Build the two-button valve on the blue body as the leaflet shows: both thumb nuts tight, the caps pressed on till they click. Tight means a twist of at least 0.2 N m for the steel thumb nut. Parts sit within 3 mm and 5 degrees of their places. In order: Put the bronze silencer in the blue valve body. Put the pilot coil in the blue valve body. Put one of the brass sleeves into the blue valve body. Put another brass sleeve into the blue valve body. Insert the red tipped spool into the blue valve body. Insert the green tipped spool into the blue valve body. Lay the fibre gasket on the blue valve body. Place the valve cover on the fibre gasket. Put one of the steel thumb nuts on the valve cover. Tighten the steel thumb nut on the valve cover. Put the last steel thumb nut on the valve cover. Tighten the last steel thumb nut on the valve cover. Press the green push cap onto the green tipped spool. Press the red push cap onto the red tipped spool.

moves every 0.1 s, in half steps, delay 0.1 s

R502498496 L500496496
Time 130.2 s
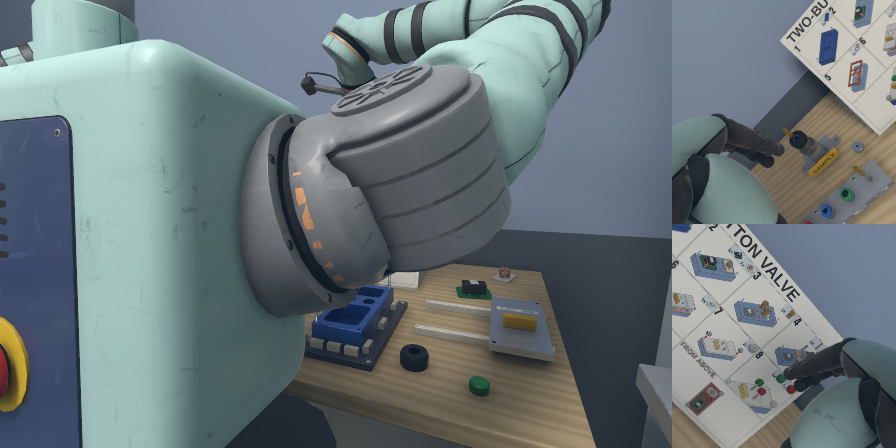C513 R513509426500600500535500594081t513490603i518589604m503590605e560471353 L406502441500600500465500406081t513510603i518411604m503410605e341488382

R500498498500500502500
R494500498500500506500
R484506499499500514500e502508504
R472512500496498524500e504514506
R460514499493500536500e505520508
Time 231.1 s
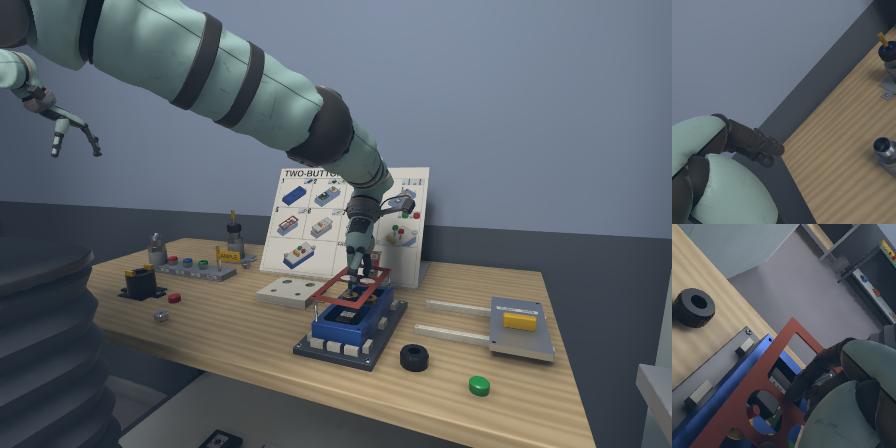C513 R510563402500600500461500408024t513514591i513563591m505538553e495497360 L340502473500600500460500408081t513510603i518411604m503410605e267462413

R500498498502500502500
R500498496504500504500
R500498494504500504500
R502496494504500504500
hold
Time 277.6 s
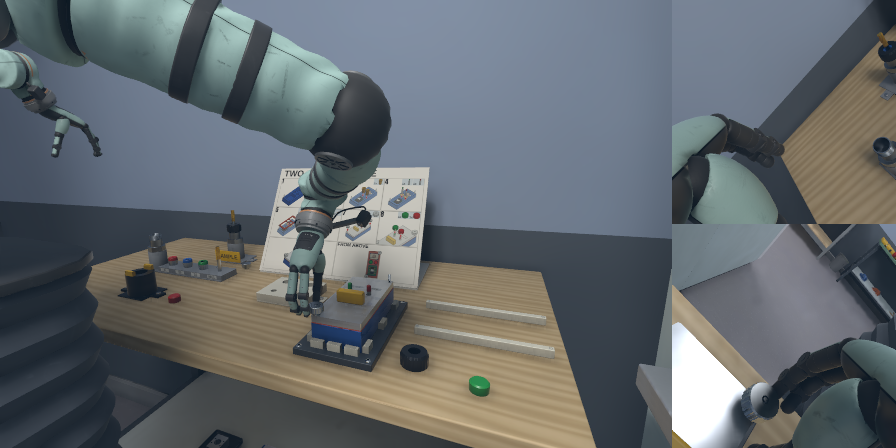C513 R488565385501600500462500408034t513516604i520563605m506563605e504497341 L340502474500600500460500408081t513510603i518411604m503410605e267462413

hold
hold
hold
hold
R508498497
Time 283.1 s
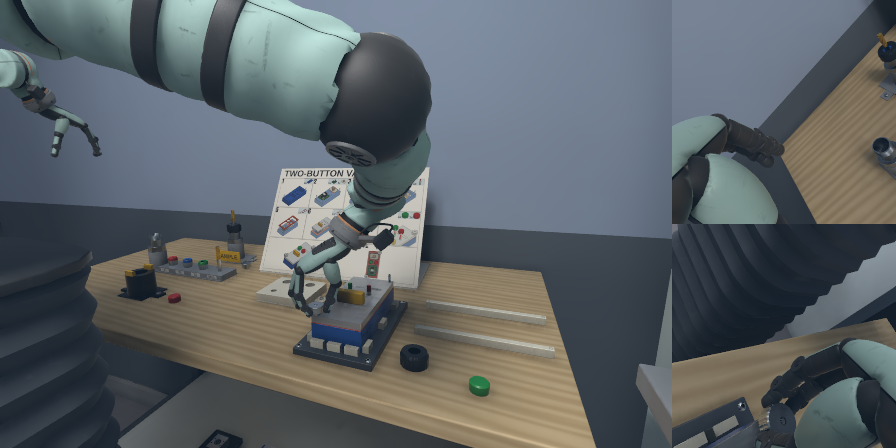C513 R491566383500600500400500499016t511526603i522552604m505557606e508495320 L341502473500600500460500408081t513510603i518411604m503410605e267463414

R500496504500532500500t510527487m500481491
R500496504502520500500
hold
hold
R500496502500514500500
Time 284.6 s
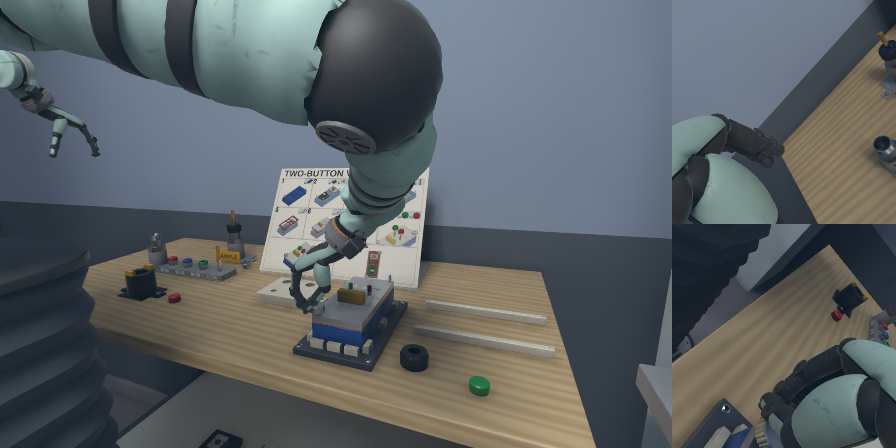C513 R490565383500600500408500540000t524545596i519549604m506552604e508493310 L340502473500600500460500408081t513510603i518411604m503410605e267463414

R510474503t491471508i501513502m500511501
R508472503t487469508i501513502m500512501
R504484500t489477503m500509501
R500492500t495492500m500503500
Rt499499500
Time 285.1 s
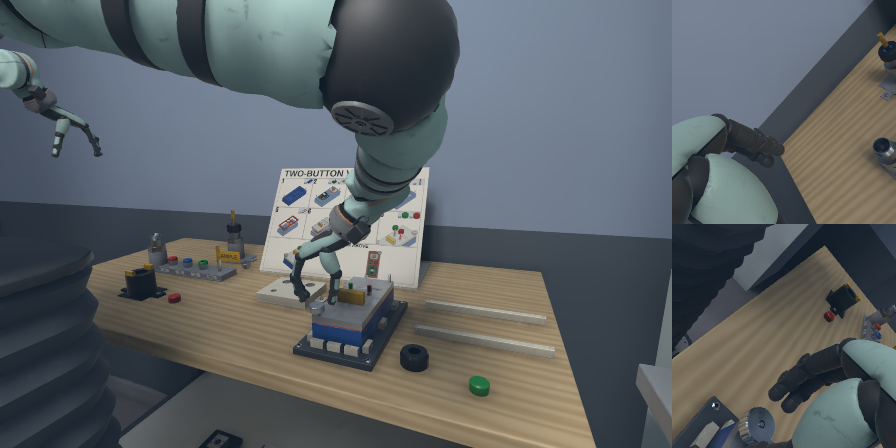C513 R492561383500600501408500540037t513514605i520563605m505564605e509490309 L341502473500600500460500408081t513510603i518411604m503410605e267463414

hold
hold
Rt500501500
R500498498500476500500
R500498498500434500500
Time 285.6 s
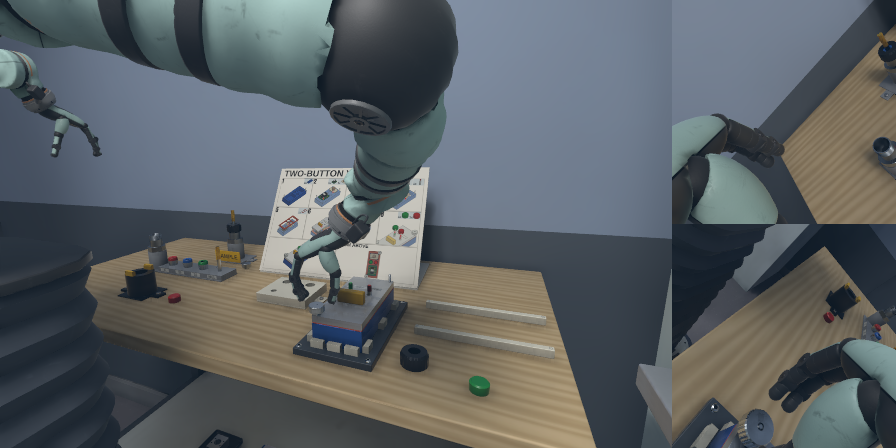C513 R491561383500600500407500537037t512514605i520564606m506564605e509490309 L340502473500600500460500408081t513510603i518411604m503410605e267462414

R498498500498408500500
R498498502498398500500
R498496500500396498500
R498496498500396498500
R498496496500396498500
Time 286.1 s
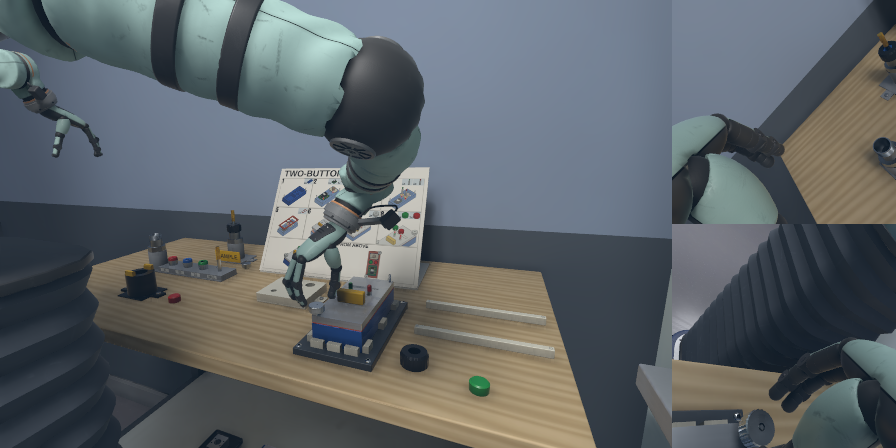C513 R491561383500600501413500451037t512515605i520564606m506564605e508494327 L341502474500600500460500408081t513510603i518411604m503410605e267463414

R498496498500396498500
R500496498498420498500
R500498498498462498500
hold
hold
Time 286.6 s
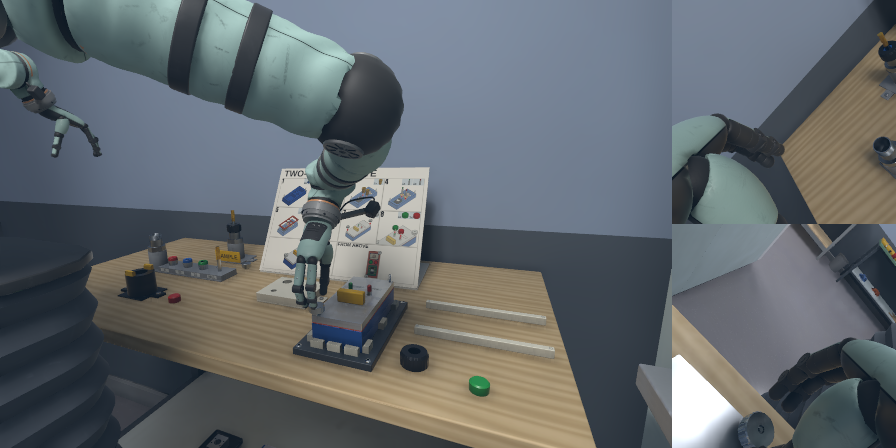C513 R491561383500600501462501408037t512515605i520564606m506564605e506494338 L340502473500600500460500408081t513510603i518411604m503410605e267462413

hold
R500516502
R498534504
R498524502
hold
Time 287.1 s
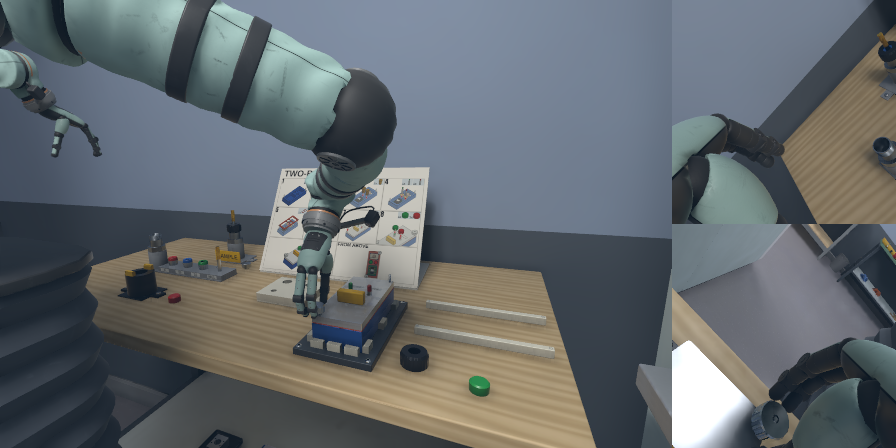C513 R491565384500600500462500408037t512515605i520564606m506564605e504497339 L340502473500600500460500408081t513510603i518411604m503410605e267462413

R500498498500500500500
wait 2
Rt500503500i500497500m500498500
Rt500509500i500491500m500492500
Rt500512500i500488500m500488500
Rt500510500i500494500m500489500
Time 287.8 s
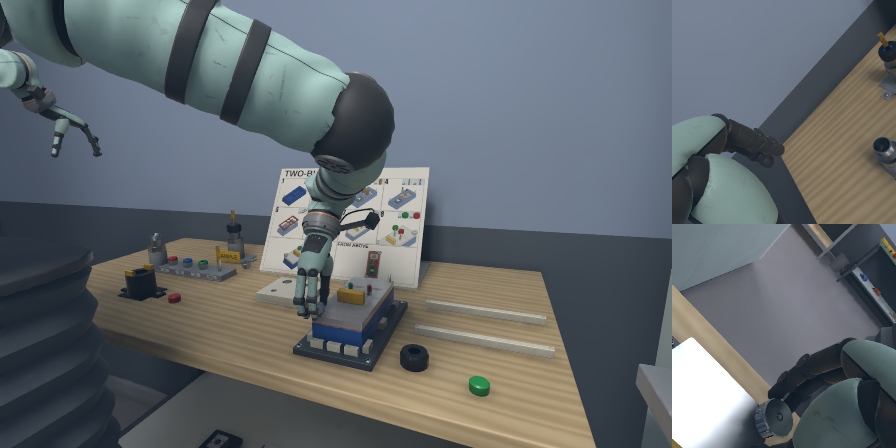C513 R491566384500600500462500408031t512518605i520560606m506561605e504498339 L340502473500600500460500408081t513510603i518411604m503410605e267462413

Rt501502499i499497499m500500499
Rt502514494i498491496m499495496
Rt503528487i498485494m499488493
Rt504530485i498482493m499486493
R498496498500502500500t502523490i498485495m500489495
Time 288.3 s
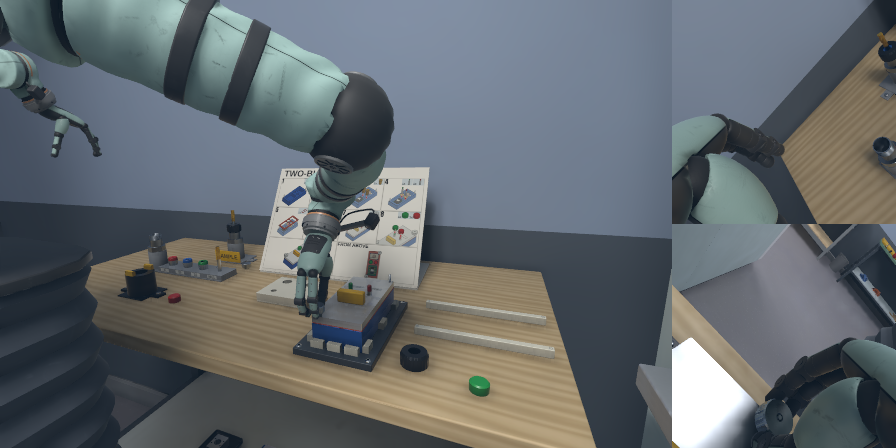C513 R491566384500600500462500408018t513526603i520557605m505556604e504498340 L340502473500600500460500408081t513510603i518411604m503410605e267463414

R500496498500514500500t503526488i497483494m500487495
R500496496500526500500t502525488m500488495
R500494496500530500500t502522490i497485495m500489496
R500496498500530500500
R498496498502532500500t506525489m500488495
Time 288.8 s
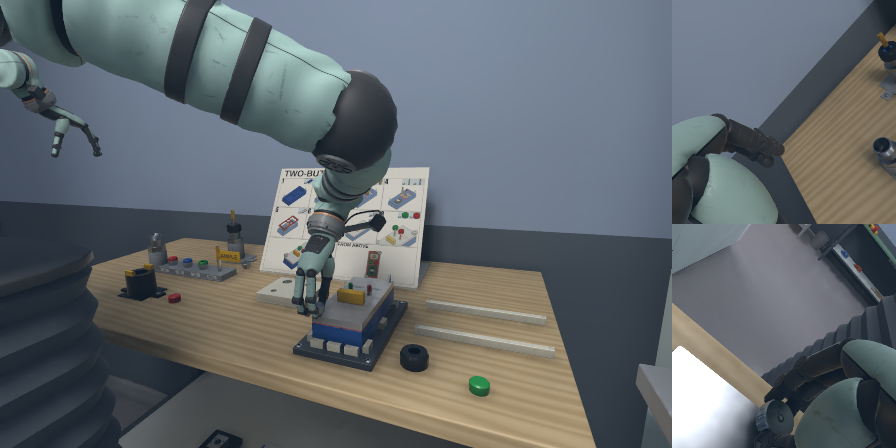C513 R491566384500600500447500415018t510526603i520556605m505556604e504498338 L341502473500600500460500408081t513510603i518411604m503410605e267462413

R498494498502530500500t507528487i498483494m499485494
R498496498500518500500t509532484i497482493m499483493
Rt511533482i497482493m499482492
hold
hold
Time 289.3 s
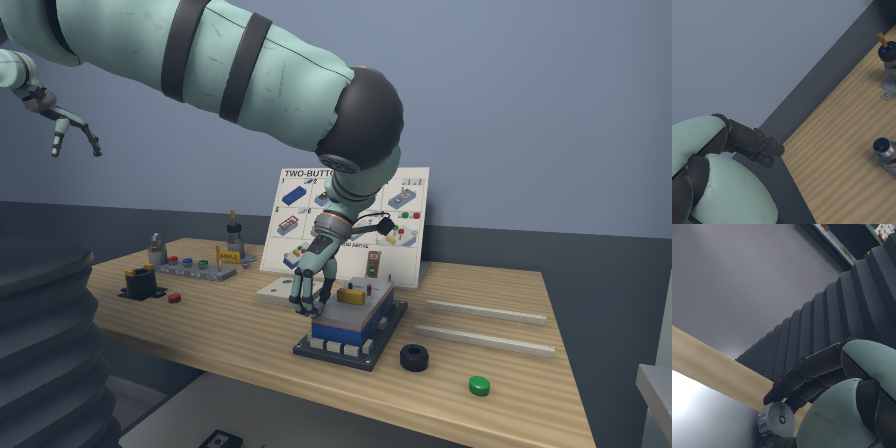C513 R491566384500600500431500427016t507526603i521554605m506557604e505498335 L341502473500600500460500408081t513510603i518411604m503410605e267462413

R500494498500514500500
R500494498500528500500
R500496498502532500500t513533482
R498496498502530498500
R498494498500518498500t515531483i495484493
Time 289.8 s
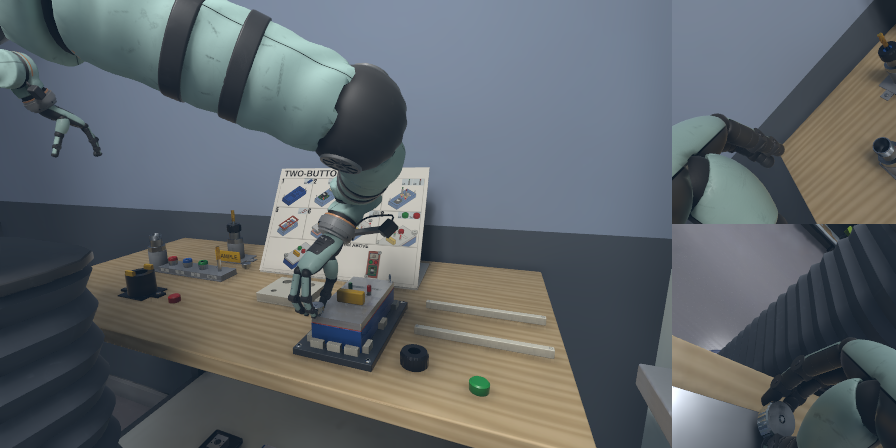C513 R491566383500600500420500439015t506527602i522553605m507557605e506498333 L341502473500600500460500408081t513510603i518411604m503410605e267462413

R500494500500506500500t516530484i495485494m497483492
hold
Rt518529485i496486494
R498496500t514522491i497489496m499487494
Rt505508498i498496499m501496499
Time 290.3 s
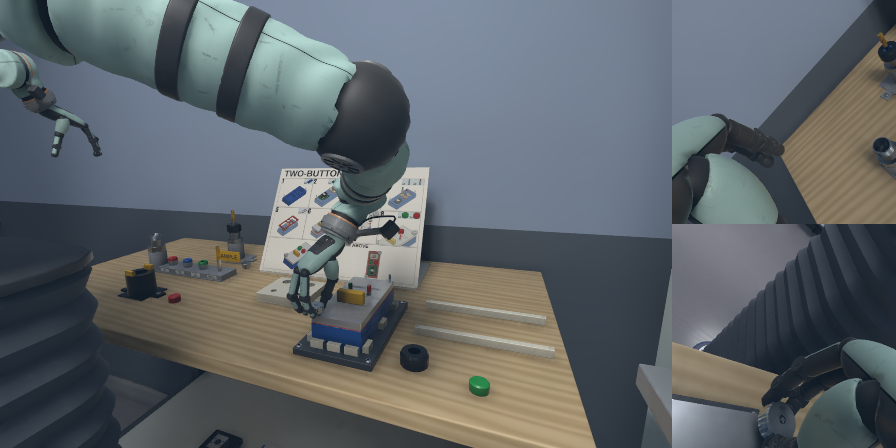C513 R491566383500600500416500445015t506527602i522553605m504557604e506497332 L341502473500600500460500408081t513510603i518411604m503410605e267462414

Rt499499500i499500500m502501501
Rt499499500i499501500m501502501
Rt500498500i499501500m501502500
R500496498500502500500t500498500i500501500m500502500
Rt502493500i500505499m500506499
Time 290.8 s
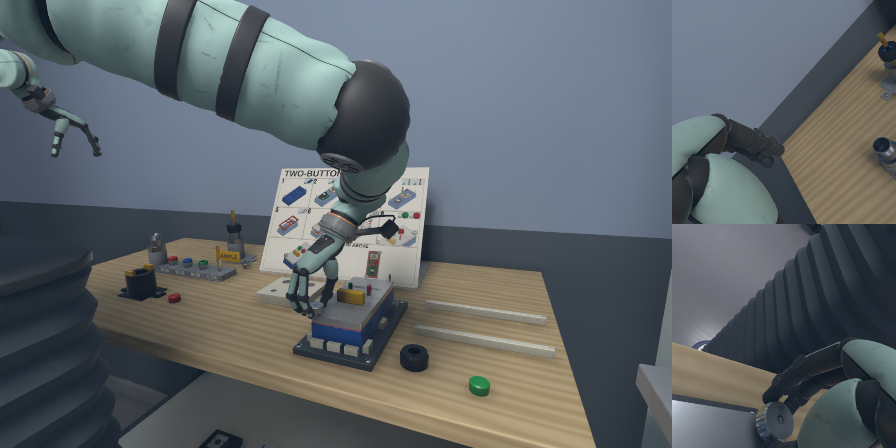C513 R491566383500600500416500446020t505525603i522556605m506559605e506497331 L340502473500600500460500408081t513510603i518411604m503410605e267462413

Rt505491501i499508500m500507500
Rt506492501i498507500m500504500
Rt505496501i498503500m500500501
Rm500498500
hold
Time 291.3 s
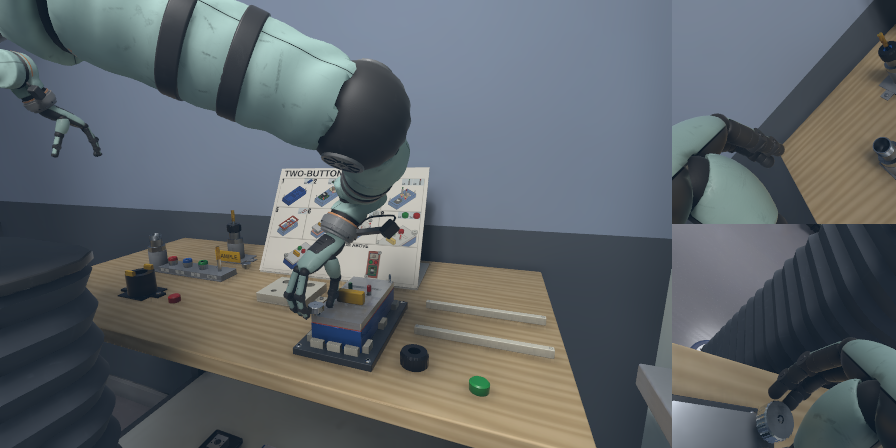C513 R491566383500600500416500446037t511516604i521564605m506565605e506497331 L340502473500600500460500408081t513510603i518411604m503410605e267462413

Rt501500501
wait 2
Rt501499500i500501500m500501500
hold
R498490498
R498474498
R498460500
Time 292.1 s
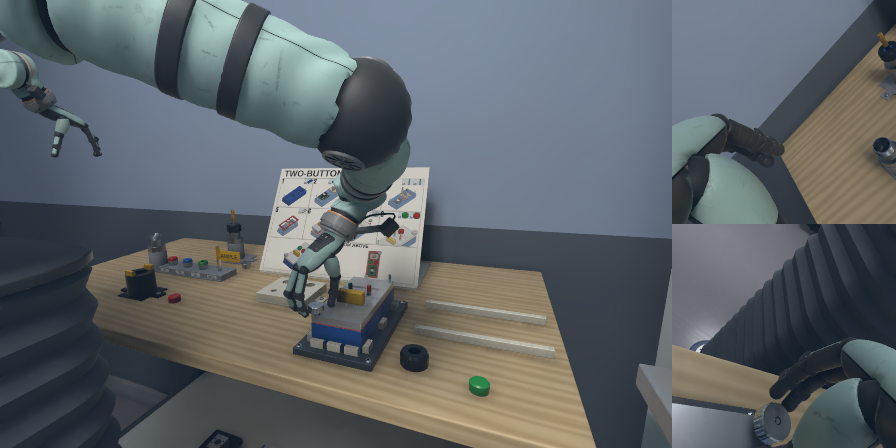C513 R491564383500600500416500446038t513514605i520564605m506565605e506497331 L340502473500600500460500408081t513510603i518411604m503410605e267462413

R498452504500502500500
R489454517500512500500
R477466538500524500500
R470480552500530502500
R468492558500532502500
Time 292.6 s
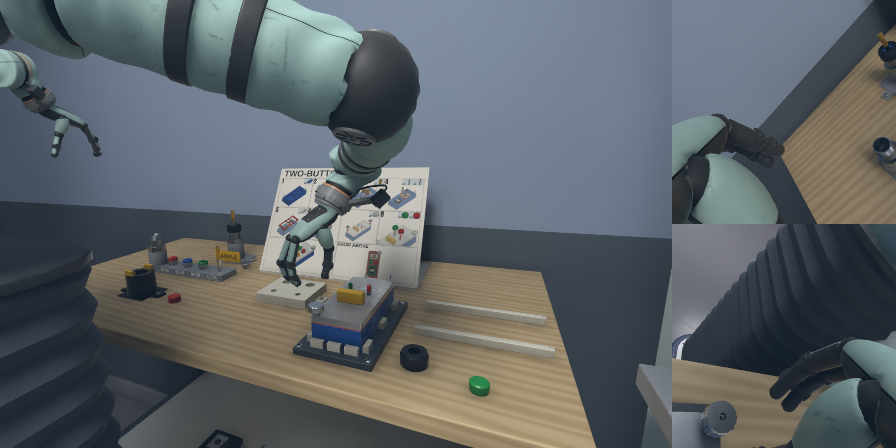C513 R488554390501600500410501457038t513514605i520564605m506565605e508492332 L340502473500600500460500408081t513510603i518411604m503410605e267462413

R466496560502534500500
R466498558502534500500
R466498556502534500500
R466496558502536500500
R468496556502534500500
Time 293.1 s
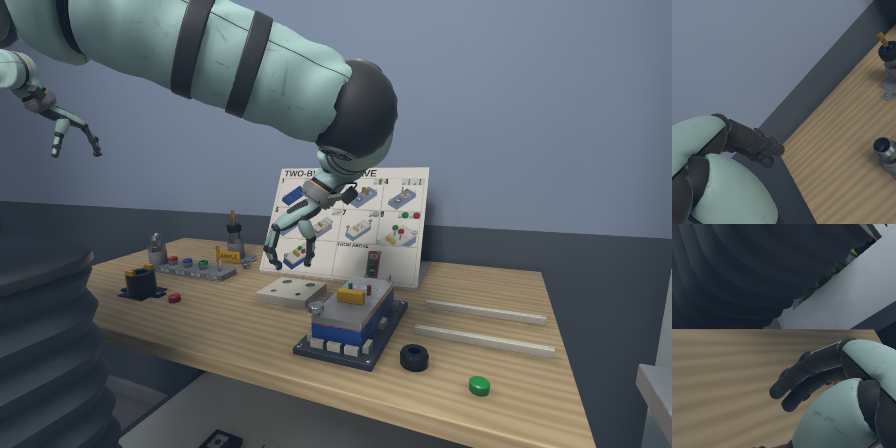C513 R478554407500600500401500488038t513514605i520564605m506565605e505495341 L340502473500600500460500408081t513510603i518411604m503410605e267462413

R470498552502532500500
R475498544502526500500
R482496531502518500500
R489496517502512500500
hold
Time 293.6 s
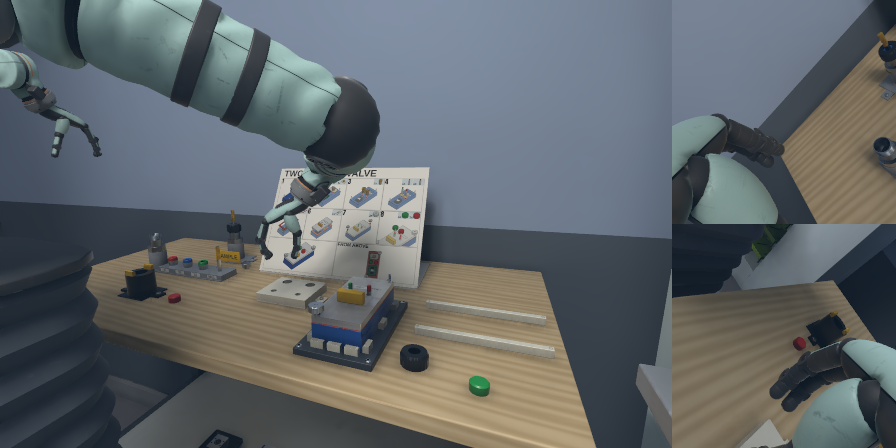C513 R472553419500600500401500512038t513514605i520564605m506565605e501498347 L340502473500600500460500408081t513510603i518411604m503410605e267462413

R498498498
hold
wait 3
R500496498 L500496498
Re502502502 Le502504502
Re504506502 L500496496e502508502
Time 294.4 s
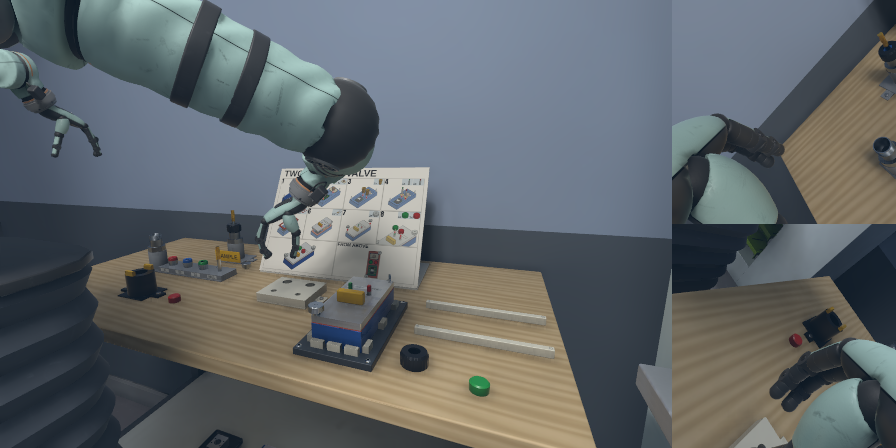C513 R471553419500600500401500514038t513514605i520564605m506565605e501498348 L340502473500600500460500408081t513510603i518411604m503410605e267462413

Re506512500 L500496496e502512502
Re508512501 Le502512502
R500494498e510514501 Le502514500
R500494498e512516501 Le502516500
Re512518501 Le504520502
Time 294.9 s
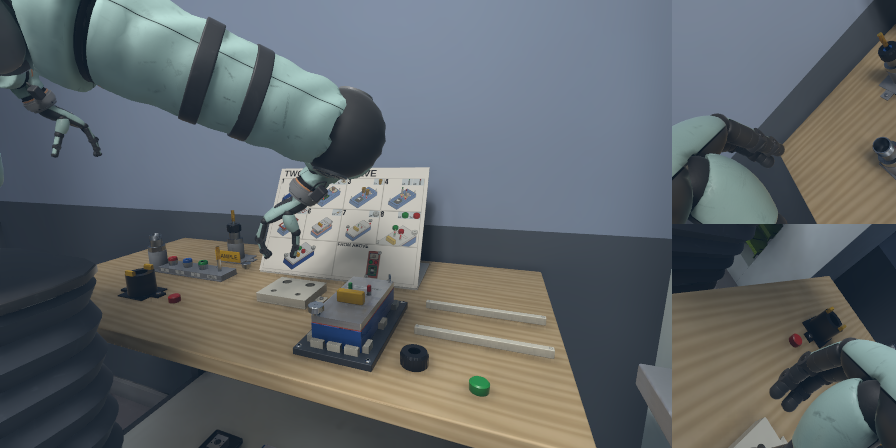C513 R471553419500600501401500514038t513514605i520564605m506565605e503501347 L340502473500600500460500408081t513510603i518411604m503410605e267465414

Re512518503 Le504520502
Re512518503 L498494496e504520502
Re512518503 Le504520502
Re512518503 Le504522502
Re512520505 Le506524504
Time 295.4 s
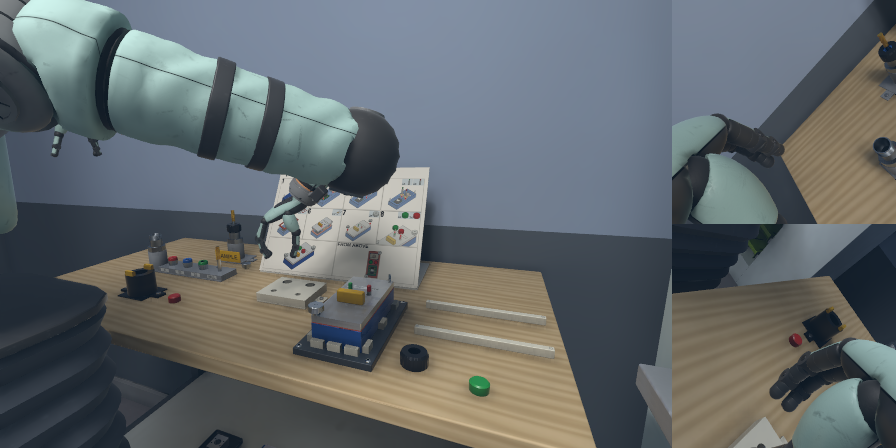C513 R471553419500600501401500514038t513514605i520564605m506565605e507506347 L340502473500600500460500408081t513510603i518411604m503410605e268470413

Re512520505 L500496498e506526504
Re512520505 Le506526506
Re512518505 Le506526506
Re510520505 Le506528506
R500498498e508518507 Le506526506
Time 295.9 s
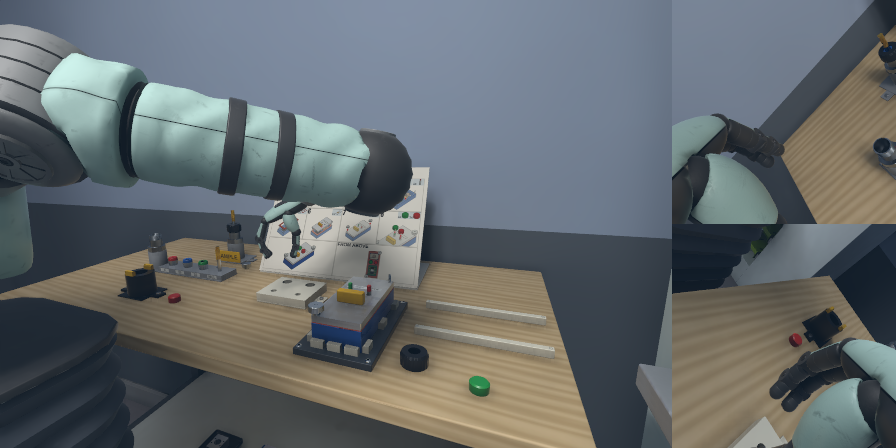C513 R471553419500600501401500514038t513514605i520564605m506565605e510511348 L340502473500600500460500408081t513510603i518411604m503410605e269476414

Re508514507 L498498498e506522506
Le504518506
hold
Re500506504 L500500496e502510506
R498500496 Le502510506
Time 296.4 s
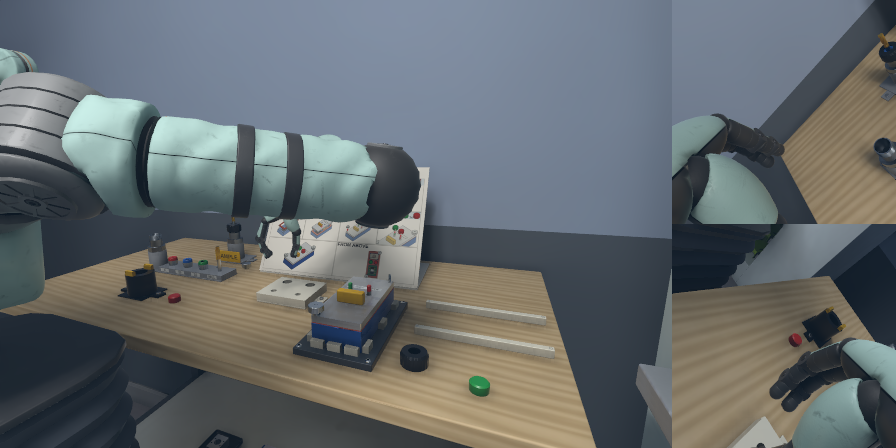C513 R471553419500600501401500514038t513514605i520564605m506565605e512514348 L340501474500600500460500408081t513510603i518411604m503410605e270481415

hold
hold
hold
R500500498
R498500500t500497500i500503500m500503500
R491498511500508500500t500496500i500504500m500504500 L498498498
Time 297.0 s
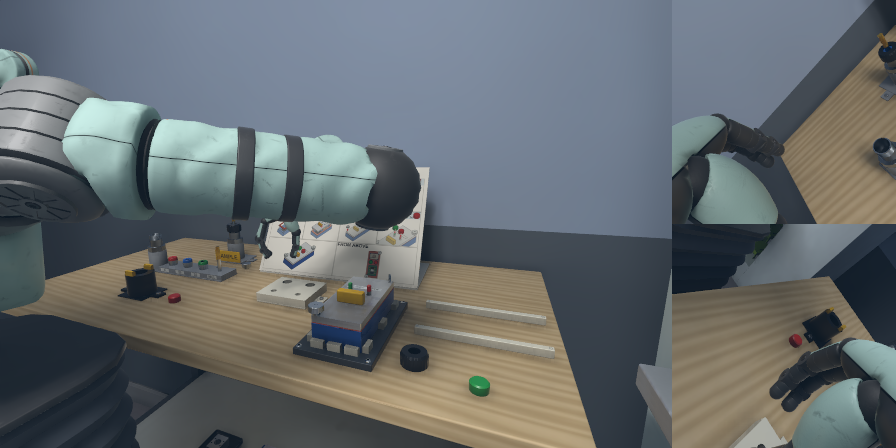C513 R471553419500600500401500514038t513514605i520564605m506565605e512515349 L341502473500600500460500408081t513510603i518411604m503410605e270481415

R484498527500516500500
R475500544500526500500
R468500556500534500500
R466498562500536500500
R463498564502538500500
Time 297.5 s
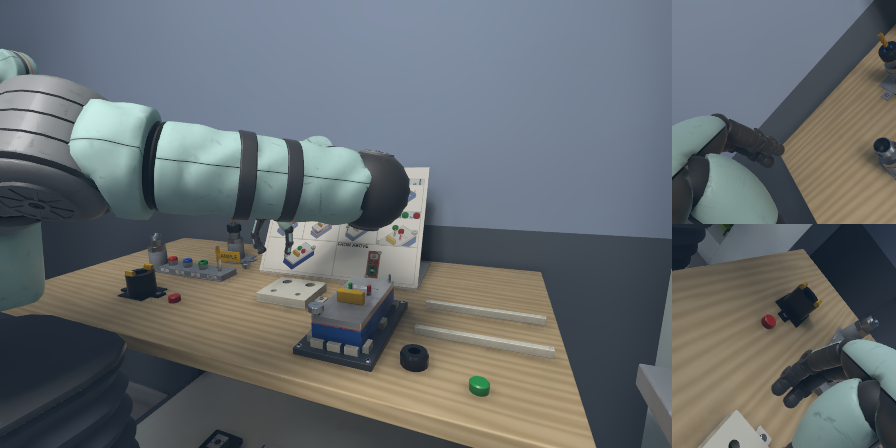C513 R466554429500600499405500532045t513510604i520568605m506568605e510516355 L340502473500600500460500408081t513510603i518411604m503410605e270481415

R461498563502538500500
R463498564502538500500
R463498564502538498500
R463498566502538498500
R461498565502538500500
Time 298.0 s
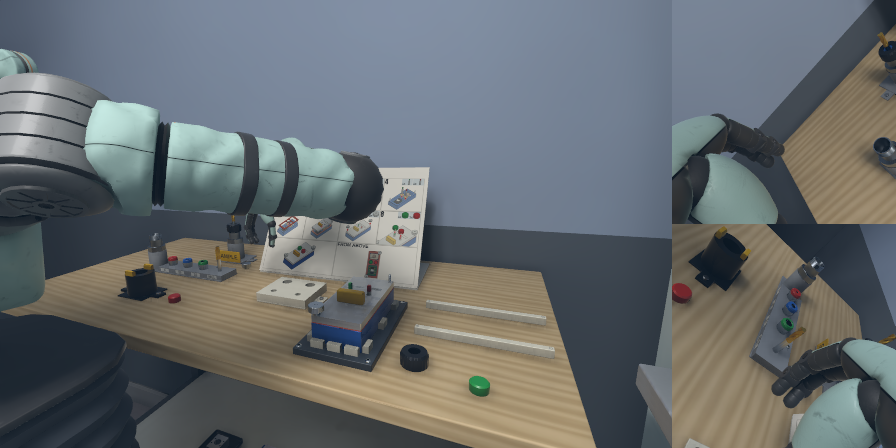C513 R456554447500600499423501563046t513510604i520568605m506569605e503516368 L340502473500600500460500408081t513510603i518411604m503410605e270481415

R461498563502538500500
R463498564502540500500
R463498564502540500500
R463498564502538498500
R463498564502538498500
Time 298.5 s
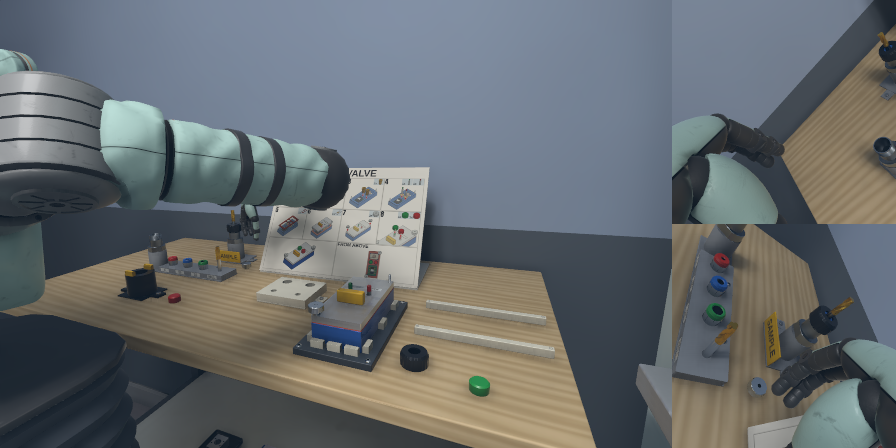C513 R445554466500600498451501587046t513510604i520568605m506569605e493514382 L340502474500600500460500408081t513510603i518411604m503410605e270481415

R463498564504538500500
R466502562504536500500
R473526548502530498500
R480548533502522498500
R491560515502512500500
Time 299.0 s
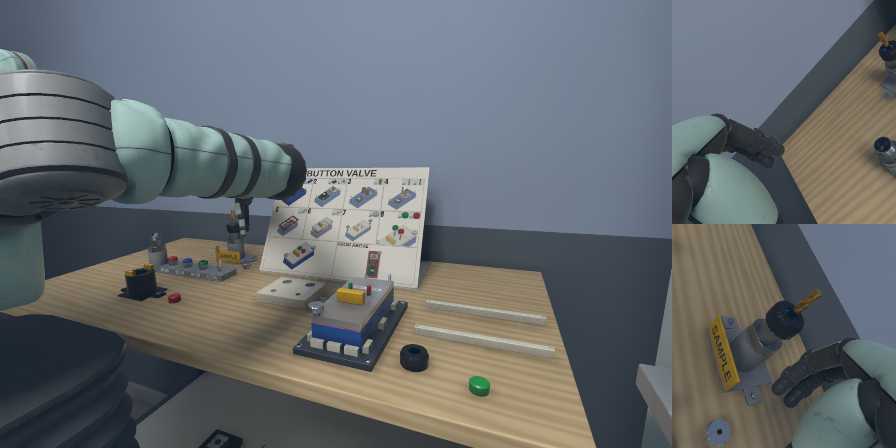C513 R436557483500600499482501598046t513510604i520568605m506569605e476513395 L340502474500600500460500408081t513510603i518411604m503410605e270481415

R500560502
R502548496
R500532494
R500514496
R500502498
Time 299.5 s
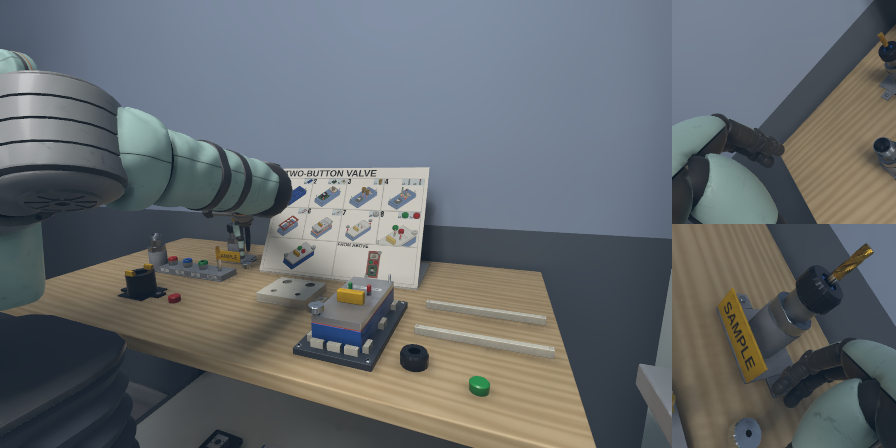C513 R434571486500600499487501599046t513510604i520568605m506569605e470520396 L340502473500600500460500408081t513510603i518411604m503410605e270481415

hold
hold
hold
hold
R502496494
hold
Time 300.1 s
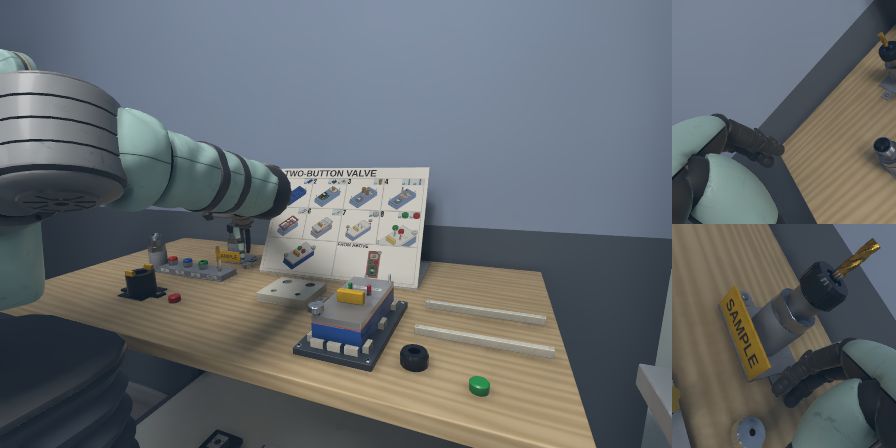C513 R434572486500600500487500599046t513510604i520568605m506569605e470520396 L340502474500600500460500408081t513510603i518411604m503410605e270481415

hold
hold
R502510500t500503500i500499501m500499500
R502524504t500508499i500497500m500497499
R502528502t500503500i500499500m500499500
R500526500502500498500t500499500m500499500
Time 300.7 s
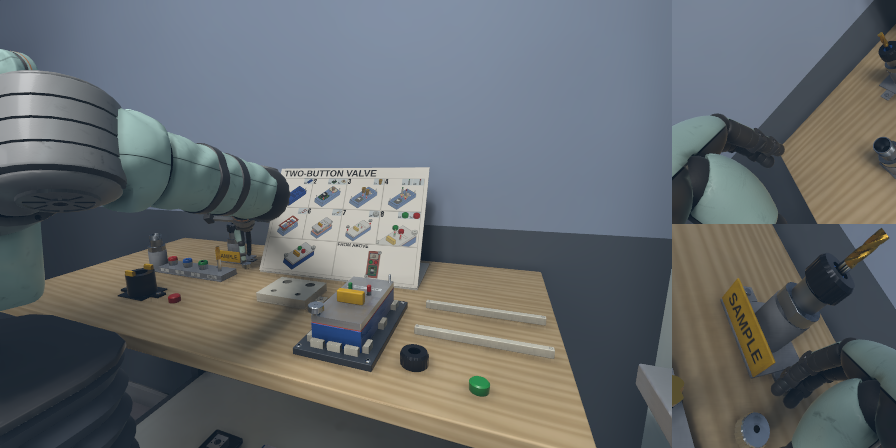C513 R435575486500600499487501599042t513513604i520567605m506567605e469522396 L340502473500600500460500408081t513510603i518411604m503410605e270481415

R500520498
R500514498
R502506496
hold
hold
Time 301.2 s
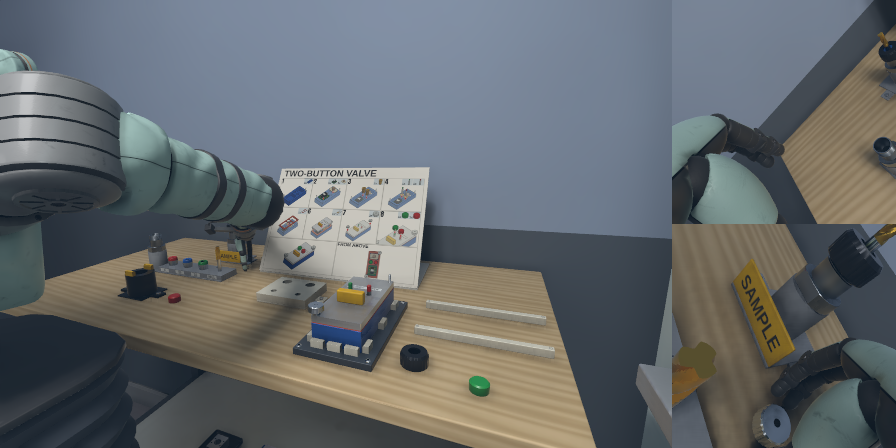C513 R435581487501600500487500599042t513513604i520567605m506567605e467525396 L340502473500600500460500408081t513510603i518411604m503410605e270481415

hold
Rt500505500i500495500m500496500
hold
Ri500495500m500495500
Rt500504500i500495500m500496500
Ri500496500m500496500
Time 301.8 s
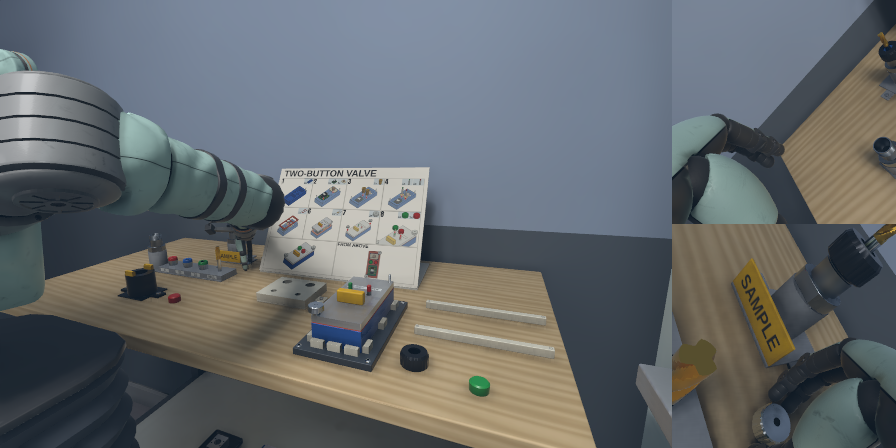C513 R435580487501600500487500599032t513517604i520562605m506562605e467525396 L340502474500600500460500408081t513510603i518411604m503410605e270481415

Rt500504500i500496500m500496500
Rt500504500i500496500m500496500
Rt500504500i500496500m500496500
Rt500504500i500496500m500496500
Rt500501500i499500500m499500500
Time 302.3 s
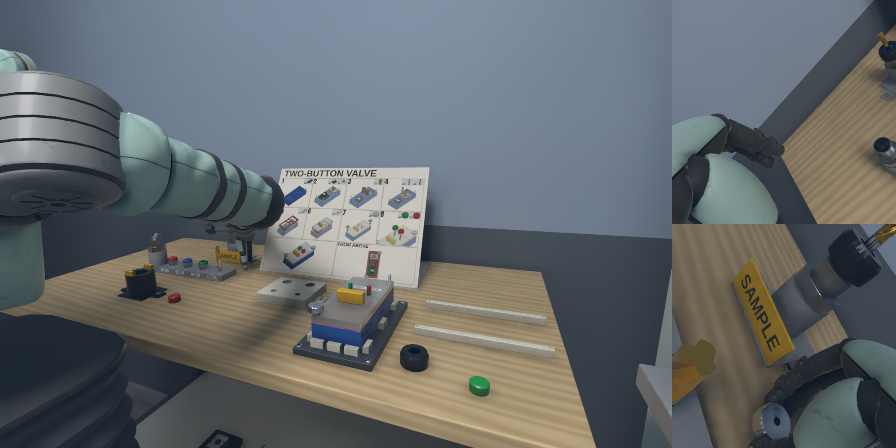C513 R435580487501600500487500599022t513521605i520556605m506556605e467525396 L340502474500600500460500408081t513510603i518411604m503410605e270481415

Rt500506498i499498499m500498499
Rt501513496i499495498m500495498
Rt501516495i499492498m500493497
hold
R500484498m499492497
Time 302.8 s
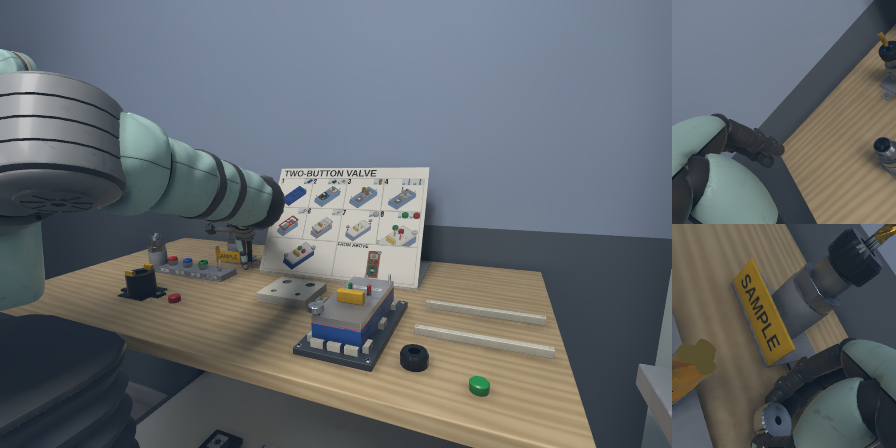C513 R435581487501600500487500599019t513524604i520555605m506556605e467525396 L340502474500600500460500408081t513510603i518411604m503410605e270481415

R500464498
R500438496500498500500e514466505
R500412496
R511402489500496500500
R528406476500494502500
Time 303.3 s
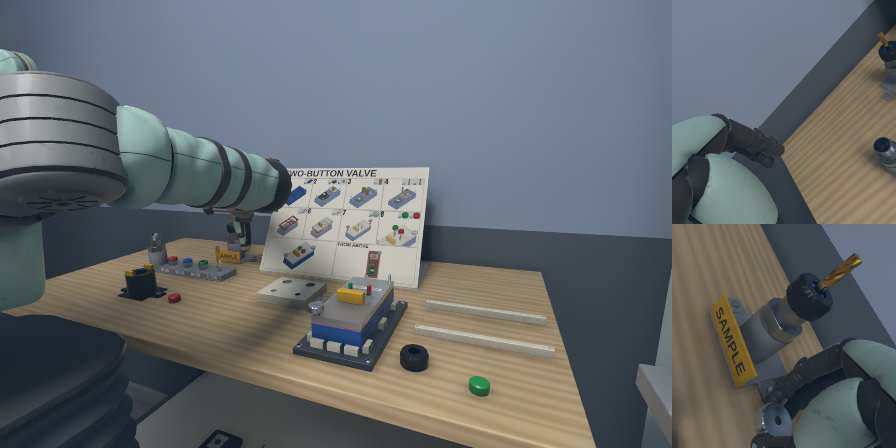C513 R435565487501600500486500599019t513524604i520555605m505555605e470518397 L340502474500600500460500408081t513510603i518411604m503410605e270481415

R549428457500494500500
R570464441498494500500
R585488432498494500500
R587496430498492502500
R587498428498492502500
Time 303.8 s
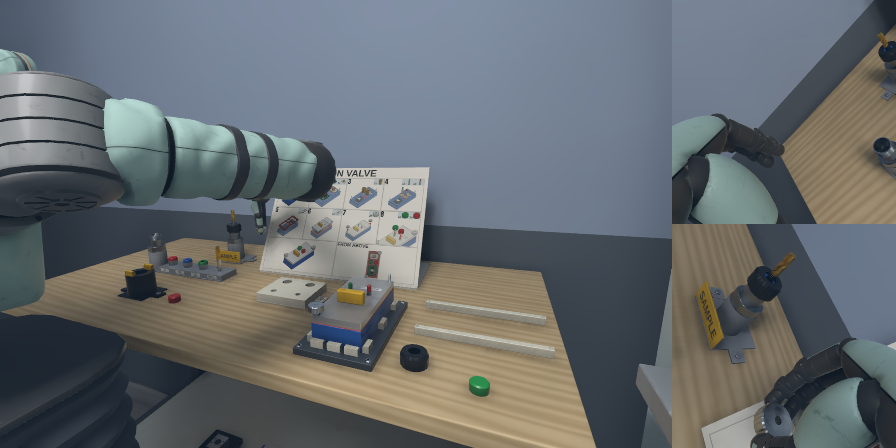C513 R452553473501600501480499598019t513524604i520555605m505555605e489512386 L340502473500600500460500408081t513510603i518411604m503410605e270481415

R587498428498494500500e563494426
R585498430498494500500e555490426
R585498430498494500500
R587498430498494500500
R587500430500494500500
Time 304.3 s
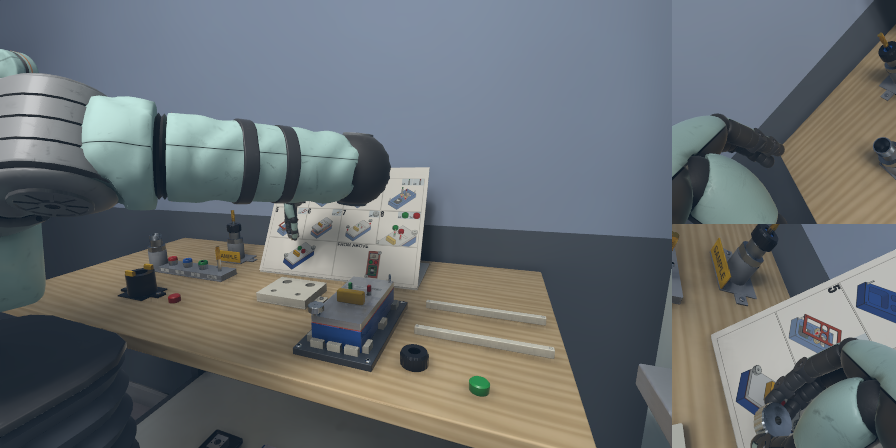C513 R475553454501600500474500597019t513524604i520555605m505555605e506510365 L340502473500600500460500408081t513510603i518411604m503410605e270481415

R587500428500494500500
R585498428498494502500
R585498430498494500500
R585500430498492500500
R587500430498494500500
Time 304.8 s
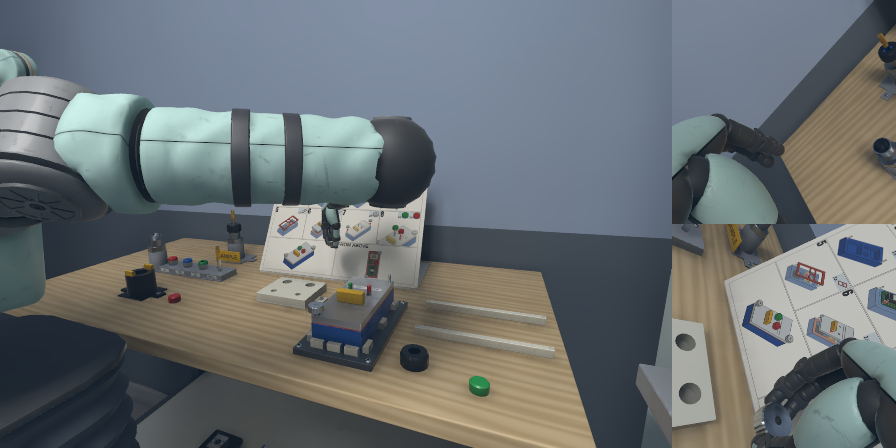C513 R499553435500600501468500595019t513524604i520555605m505555605e514508343 L341502473500600500460500408081t513510603i518411604m503410605e270481415

R587498430500494500500
R581498434500494500500
R568502443498496500500
R551508457498496500500
R532516472
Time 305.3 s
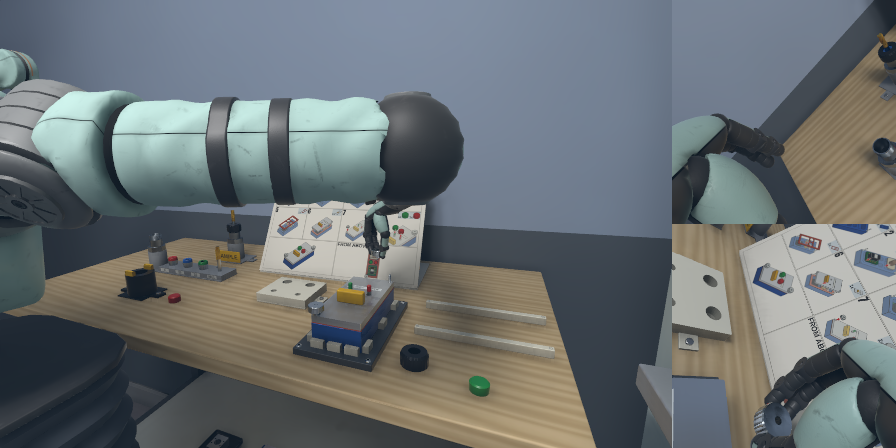C513 R521554418500600500463500593019t513524604i520555605m505555605e516505327 L341502473500600500460500408081t513510603i518411604m503410605e270481415

R517522485
R507524492
R500518496
hold
hold
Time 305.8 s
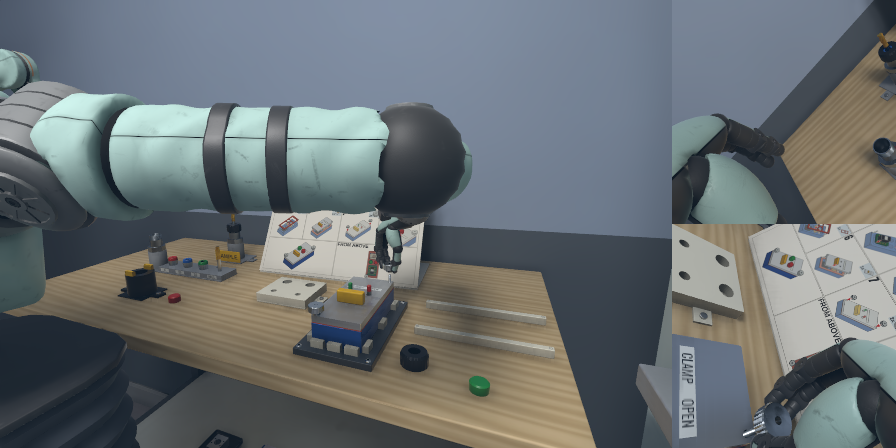C513 R524560415500600500463500593019t513524604i520555605m505555605e516507325 L341502473500600500460500408081t513510603i518411604m503410605e270482415

hold
Rt500514497i499492498
hold
R498496500
R496496500
hold
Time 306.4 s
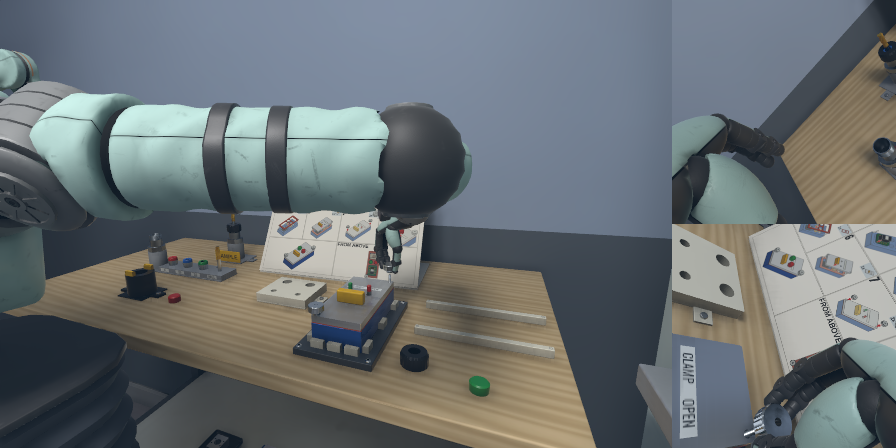C513 R524560415500600500463500593019t511523604i520554605m505555605e516507325 L341502473500600500460500408081t513510603i518411604m503410605e270482415

hold
Rt503514496
R500498498
R500502498
R500508498
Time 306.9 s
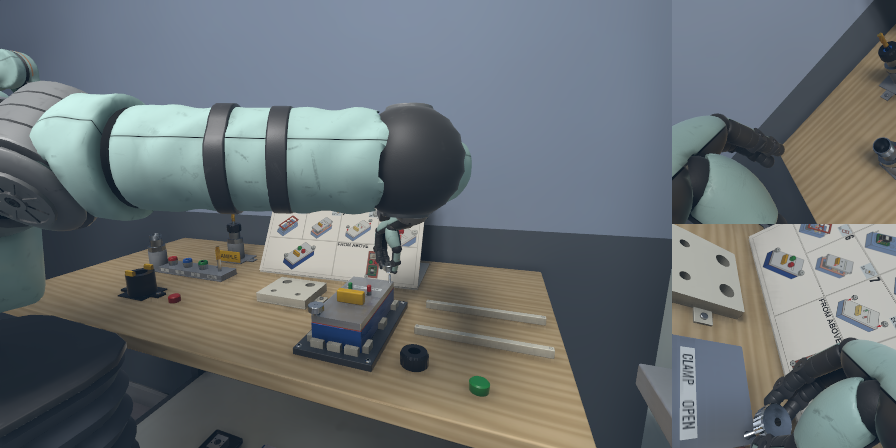C513 R524560415500600500463500593019t512523605i520554605m505555605e516507325 L341502473500600500460500408081t513510603i518411604m503410605e270482415

R500510498
R498510500
R498512500
R498512498500502500500
R498506498500516500500
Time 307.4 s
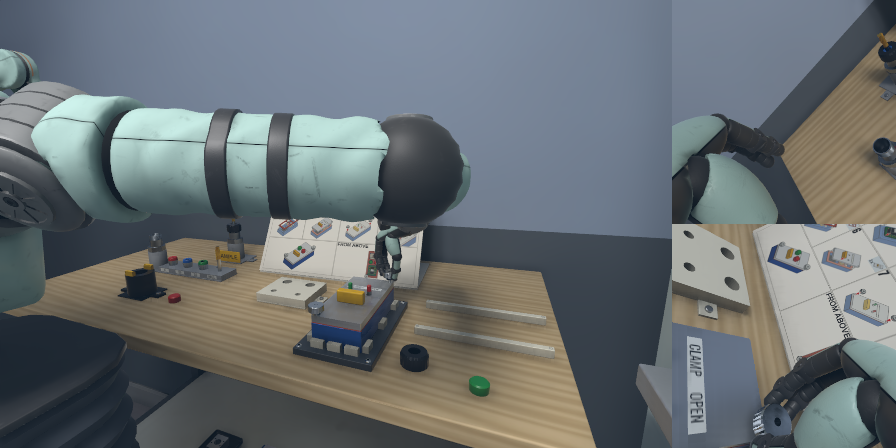C513 R524564416500600500463500593019t512523605i520554605m505555605e516509326 L341502473500600500460500408081t513510603i518411604m503410605e270482415

R498500498500530500500
R498500498500534500500t502515495m501494498
R498500498500532500500
R498498498500520500500
hold
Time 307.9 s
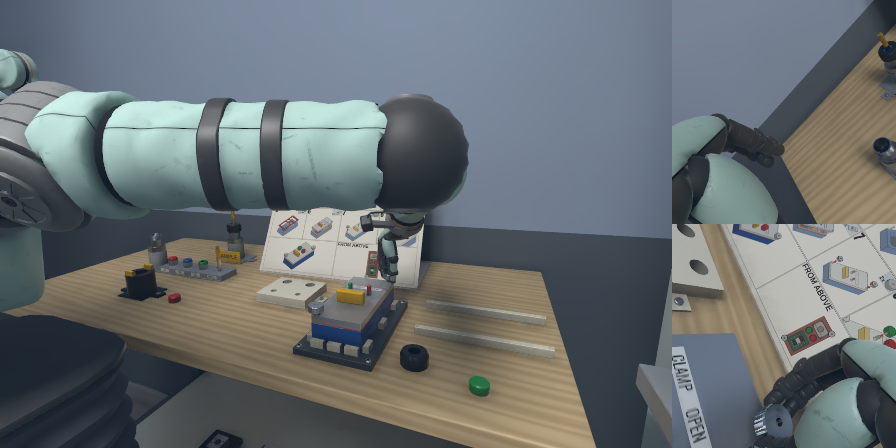C513 R524565415500600500488500599019t510524604i520554605m506556605e516506323 L340502473500600500460500408081t513510603i518411604m503410605e271482415

hold
Rt505515496m499493498
R498500498t504511497i499495498m499495498
Rt501504499i500498499m500498499
Rt499500500i500501500m501500500
